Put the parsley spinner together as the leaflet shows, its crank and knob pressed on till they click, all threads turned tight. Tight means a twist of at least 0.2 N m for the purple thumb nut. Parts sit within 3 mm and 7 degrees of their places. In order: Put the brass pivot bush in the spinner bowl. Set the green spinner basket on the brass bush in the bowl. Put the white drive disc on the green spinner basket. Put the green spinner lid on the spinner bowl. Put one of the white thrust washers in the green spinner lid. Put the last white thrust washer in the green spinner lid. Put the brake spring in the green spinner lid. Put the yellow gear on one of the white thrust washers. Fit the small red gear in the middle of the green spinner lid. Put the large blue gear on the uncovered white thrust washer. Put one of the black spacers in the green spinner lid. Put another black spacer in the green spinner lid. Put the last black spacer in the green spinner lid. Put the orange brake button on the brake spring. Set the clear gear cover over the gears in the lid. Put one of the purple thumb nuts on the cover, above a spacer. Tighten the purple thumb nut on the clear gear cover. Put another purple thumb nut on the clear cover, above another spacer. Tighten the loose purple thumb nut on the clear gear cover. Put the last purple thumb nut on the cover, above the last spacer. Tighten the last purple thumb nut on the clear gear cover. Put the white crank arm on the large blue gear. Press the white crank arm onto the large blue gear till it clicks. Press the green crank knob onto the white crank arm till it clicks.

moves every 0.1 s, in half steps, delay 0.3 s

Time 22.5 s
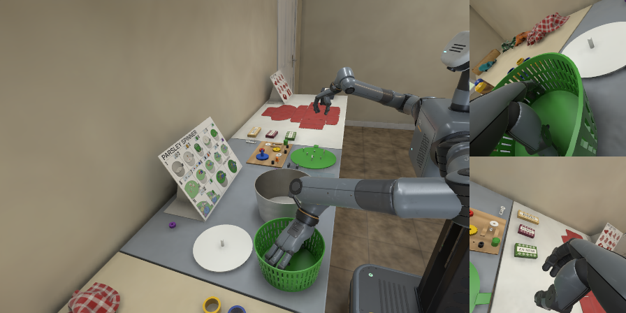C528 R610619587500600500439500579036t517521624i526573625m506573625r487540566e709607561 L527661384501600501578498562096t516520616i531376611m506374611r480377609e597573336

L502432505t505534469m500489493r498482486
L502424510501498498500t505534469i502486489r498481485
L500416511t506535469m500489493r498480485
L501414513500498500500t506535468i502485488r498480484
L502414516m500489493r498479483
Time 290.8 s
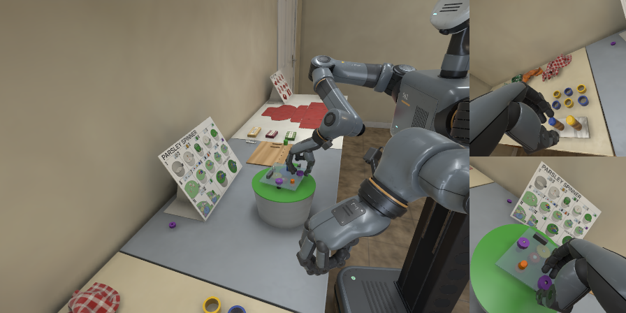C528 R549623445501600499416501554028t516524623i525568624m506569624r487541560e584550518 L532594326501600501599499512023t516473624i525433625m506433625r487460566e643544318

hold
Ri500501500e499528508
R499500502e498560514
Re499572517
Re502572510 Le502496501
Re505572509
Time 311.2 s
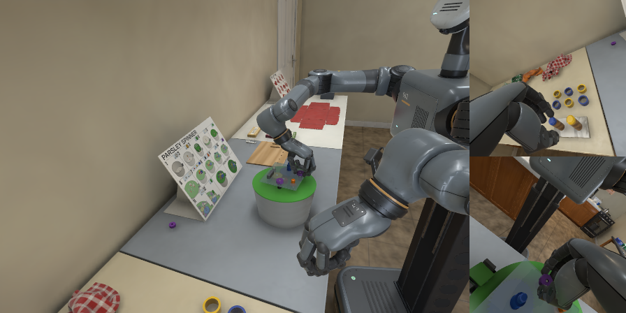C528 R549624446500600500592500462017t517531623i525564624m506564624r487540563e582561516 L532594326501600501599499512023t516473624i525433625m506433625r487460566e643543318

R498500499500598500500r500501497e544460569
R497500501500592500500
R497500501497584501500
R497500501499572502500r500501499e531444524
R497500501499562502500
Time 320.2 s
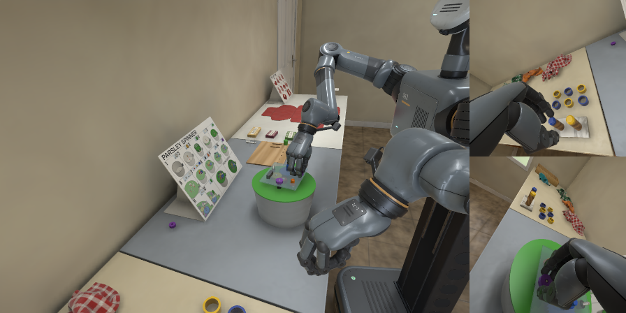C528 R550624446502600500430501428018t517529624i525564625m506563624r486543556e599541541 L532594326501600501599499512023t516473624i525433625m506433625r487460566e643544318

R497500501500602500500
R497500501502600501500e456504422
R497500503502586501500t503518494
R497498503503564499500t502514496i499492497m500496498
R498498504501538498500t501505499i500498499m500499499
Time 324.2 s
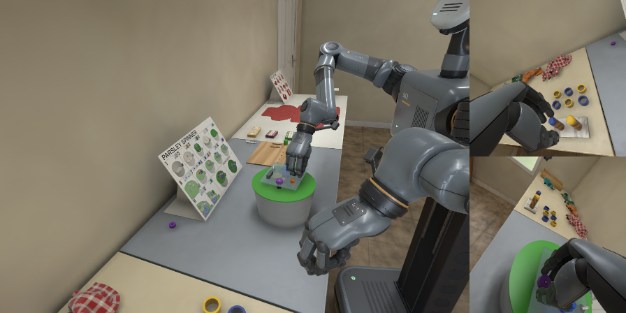C528 R550623446501600500435501424021t517526624i525564625m506564625r487540566e599540541 L532594326501600501599499512023t516473624i525433625m506433625r487460566e643544318

R498500499500518500500t501513496i500495498m500495498r500500497
R497500501500540500500t501515496i500494498r500500497
R497500501500564500500t502517495i499493498m500493498r500500497e486524492
R497500501499584502500t502519494m500492497r500500497
R496500498499596502500i499492498e461516455
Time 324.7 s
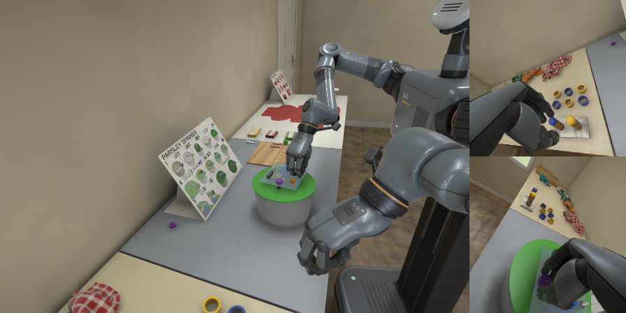C528 R550624446502600500428501431018t517530623i525564624m506564624r487540562e599541541 L532594326501600501599499512023t516473624i525433625m506433625r487460566e643544318

R496500498500602500500t502519494r500501498
R496500500502604501500e452506425
R496500500502600501500
R497500501502586501500t504520494r500501499
R497500503502568501500t503515496i500496499m500494498e477508444 L499500502
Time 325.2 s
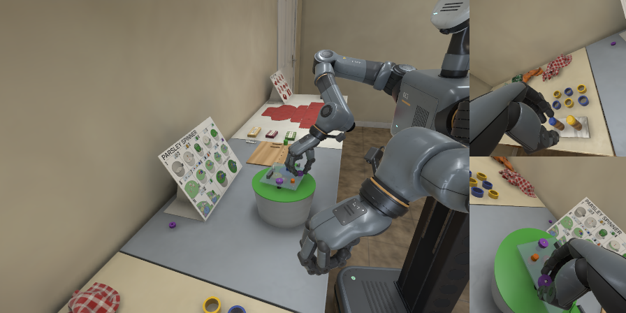C528 R550624446502600498400502506017t516530623i525563624m506563624r487541558e591547533 L532594326501600501599499512023t516473624i525433625m506433625r487460566e643544318

R498500504502538501500t502505499i500499500m500498500 L498500504
R498500504502514501500t501500500i500501500m500501500r500499501
Rt501499500i500502500
Rt501499500i500502500m500502500
Rt501499500i500503500m500503500
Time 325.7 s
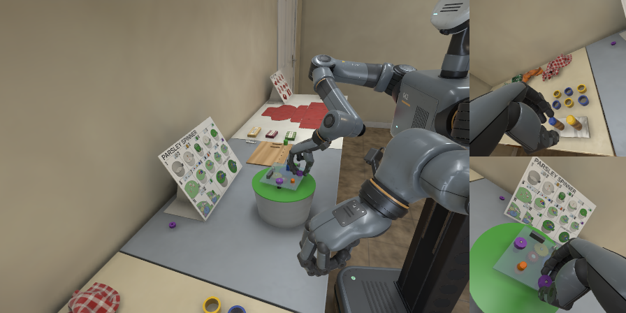C528 R549624446500600499421501561018t514529623i525563624m506564624r487542557e583549517 L532594326501600501599499512023t516473624i525433625m506433625r487460566e643544318

Rt501498500i500503500m500503500
Rt501498499 L501500498
hold
Rt500499500m500501500
hold
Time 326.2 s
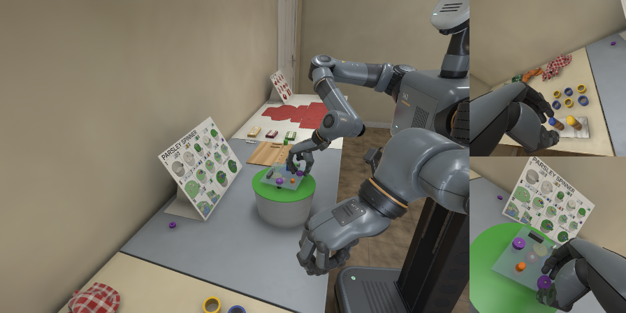C528 R549624446501600499421501562025t515525624i525567624m506567624r487541558e583549517 L532594326501600501599499512023t516473624i525433625m506433625r487460566e643544318

Rm500501500
Rm500501500
hold
Rm500501500
R500500500500496500500
R501500498500476500500
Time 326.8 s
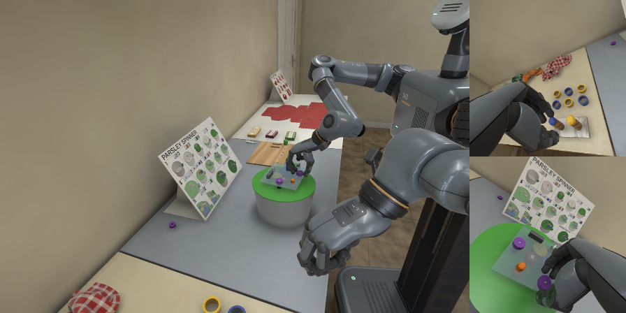C528 R549624446501600499421501562028t516524623i525568624m506568624r487541558e583549517 L532594326501600501599499512023t516473624i525433625m506433625r487460566e643544318

R501500498500452500500
R500500500498428499500r500500502
R500500500498412499500t501500500i500501500r500500505e536486573
R502498501500406500500i500502501m500501501r500499506
R502498501500404500500r500500505
R502500501500406500500i500501500r500500503e543490560 L500500500
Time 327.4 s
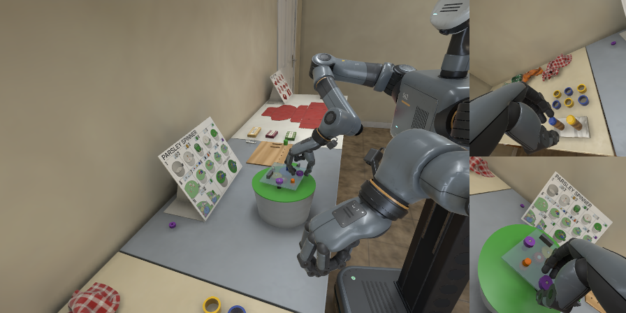C528 R549624445501600499405501532028t516524623i525568624m506569624r487541559e586548524 L532594326501600501599499512023t516473624i525433625m506433625r487460566e643544318

R500498500498410499500r500500502
R500498500498428499500
R500498500497450501500r500500501e514478508
R500498500497474501500
R498498499498490499500
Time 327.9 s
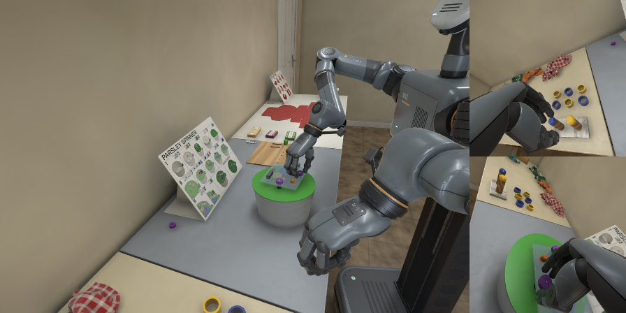C528 R550624446502600501415502448029t517524623i526569625m506570625r487540566e597545540 L532594326501600501599499512023t516473624i525433625m506433625r487460566e643544318

hold
R500500500t500503500i500498500m500497500
Rt500508500i499493500m500491500
Rt500509500i499491500
Rt501510497i500497499m500497498r500500499
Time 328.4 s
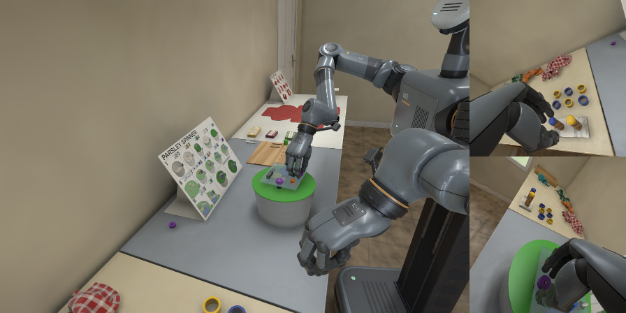C528 R550624446501600499430500428029t517524623i526569624m506570625r487540566e599541541 L532594326501600501599499512023t516473624i525433625m506433625r487460566e643544318

Rt503525491i499492497m500493495r500500497
Rt505539481i499484493m500485491
R498498499500504500500t505539480i498480492m500484492r500500497
R496498498500520500500t506541479i498477491m500481492r500500497
R496498498502540501500t507540479m500481491r500500497
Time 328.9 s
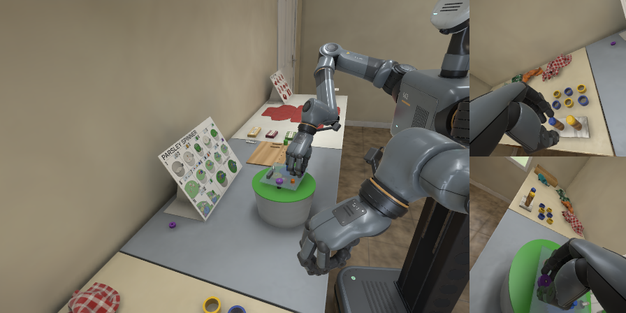C528 R550624446501600499430500429017t517530623i525565624m506563623r487540565e599541541 L532594326501600501599499512023t516473624i525433625m506433625r487460566e643544318

R496500500502564501500i498478491r500500497
R496500500500584500500t509541478r500500497e471518467
R496498500500594500500
R496500500500598500500t511541478r500501498
R496500500502600501500e454508425
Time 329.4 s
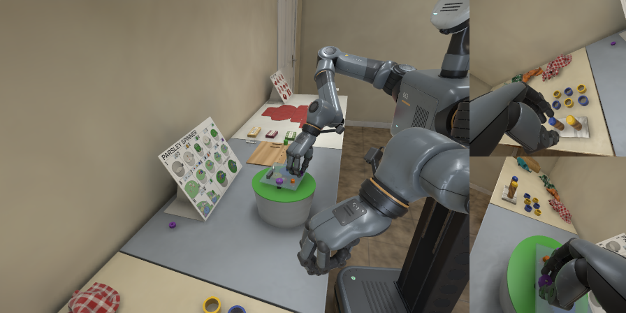C528 R550624446502600500413501451015t514531623i525563624m506562623r487540560e597545540 L532594326501600501599499512023t516473624i525433625m506433625r487460566e643544318

R497498501502600501500
R498498504502600501500t514542478i498481492r500501499e464512417
R498498504502598501500 L499500502
R499498502502584501500t517541478r500501499e480500430
R499498502502564501500m500483492e491474441
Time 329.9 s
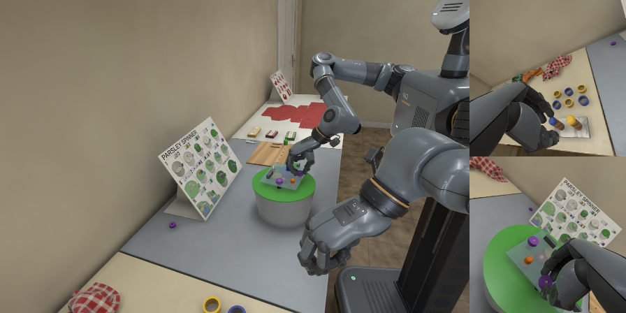C528 R550624445502600499404502529014t510531622i525562623m506562623r487541558e586549523 L532594326501600501599499512023t516473624i525433625m506433625r487460566e643544318

R497498501502538501500t519539480m500485493e497472462
R498498499
hold
Rt520538481i498482493m500486493 L499500502
Rt515529488i499486495m500490495
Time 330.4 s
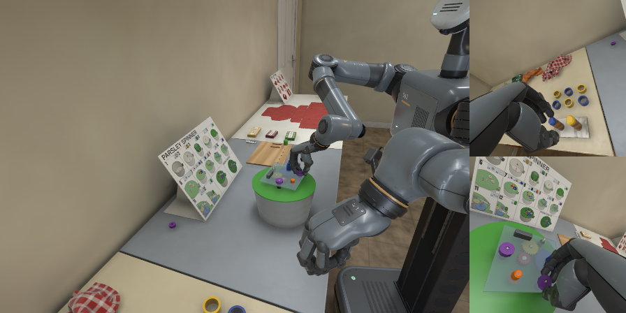C528 R549624446500600499448501585012t508532622i525562623m506560623r486542556e582547508 L532594326501600501599499512023t516473624i525433625m506433625r487460566e643544318

Rt505511498i500495499m500497499
Rt499500500i500500499m500501500
Rt499499500i500501500m500501500
Rt500499499i500502500m500502500 L500500500
Rt501499499i500502500m500502500
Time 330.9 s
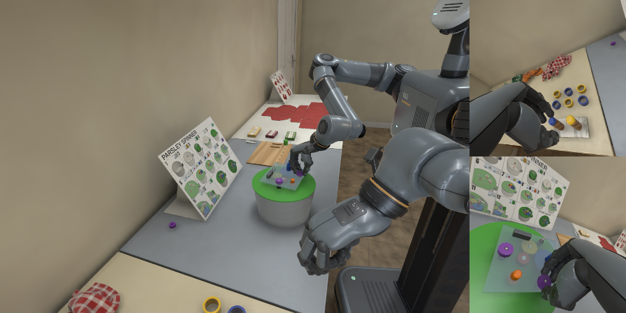C528 R550624446500600499450501586014t509531622i525563624m506560623r486542556e582547508 L532594326501600501599499512023t516473624i525433625m506433625r487460566e643544318

Rt503495500i501506500m500506500r500499502
Rt507493501i501507501m500509501r500499505
Rt509494502i500505501m500507501r500499505
Rt506498501i500501501m500502501r500499506
Rt503501500i500499500r500499505
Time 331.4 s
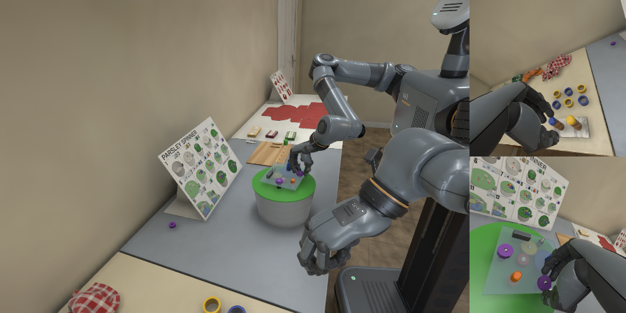C528 R549624446500600499451501587022t508527622i525566624m506564623r487542557e582547507 L532594326501600501599499512023t516473624i525433625m506433625r487460566e643544318

Rr500499504
Rt500501500
Rr500500501
Rm500501500
R500496500
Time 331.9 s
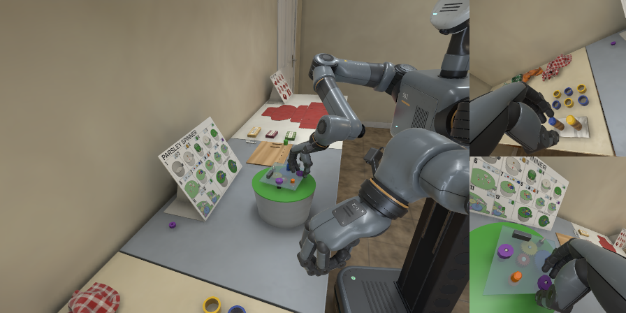C528 R549624446500600499451501587030t517523623i526570625m506570625r487540566e581547507 L532594326501600501599499512023t516473624i525433625m506433625r487460566e643544318

R500480500
R500460504e510462502
R497452523500496500500e519442517
R493452545500492500500e525452544
R492468573501486498500e530472572
R491486596501482498500e539484591
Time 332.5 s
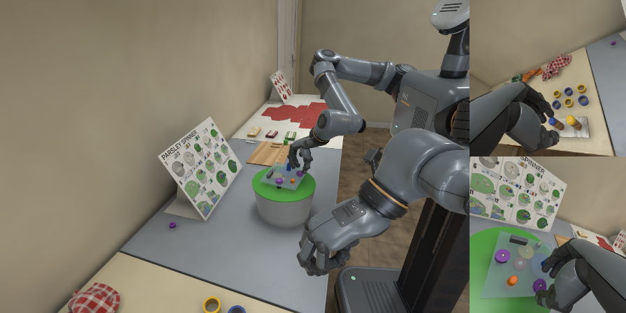C528 R549618447500600499450501587031t517523623i526570625m506570625r487540566e582543508 L532594326501600501599499512023t516473624i525433625m506433625r487460566e643544318

R491494605500482500500e548490600 L498498504
R494494604500482500500e556494597
R495494601500482500500e563506595
R498494600500482500500
R501492603500480500500
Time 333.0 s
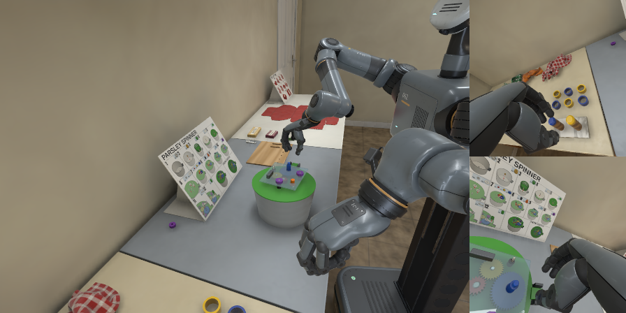C528 R547612469501600499438501579031t517523623i526570625m506570625r487540566e592535528 L532594326501600501599499512023t516473624i525433625m506433625r487460566e643544318

R503492604500480500500
R505492603500482500500
R508490602502482501500
R510492601502482501500
R512492601500482500500
